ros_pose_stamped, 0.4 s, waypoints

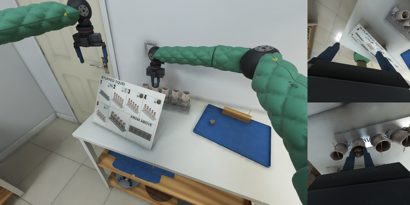R 944 -9 148, 0 0 -100, -34 -94 0, 26. L 806 300 374, 0 0 -100, 0 -100 0, 110. Base. Camera 153 4 639, 77 0 -63, 0 -100 0
right_pose: {position: {x: 0.9436, y: -0.0087, z: 0.1475}, orientation: {x: 0.985, y: -0.171, z: 0.002, w: 0.001}}
right_gripper: {position: 0.0260}
left_pose: {position: {x: 0.8057, y: 0.3001, z: 0.3741}, orientation: {x: 1.000, y: 0.000, z: -0.001, w: 0.000}}
left_gripper: {position: 0.1100}
base: {forward: 0.0000, left: 0.0000, turn_left: 0.000}

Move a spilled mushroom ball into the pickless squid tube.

right_pose: {position: {x: 0.9438, y: -0.0088, z: 0.1477}, orientation: {x: 0.985, y: -0.171, z: 0.002, w: 0.002}}
right_gripper: {position: 0.0410}
left_pose: {position: {x: 0.8058, y: 0.2997, z: 0.3741}, orientation: {x: 1.000, y: 0.000, z: -0.001, w: 0.000}}
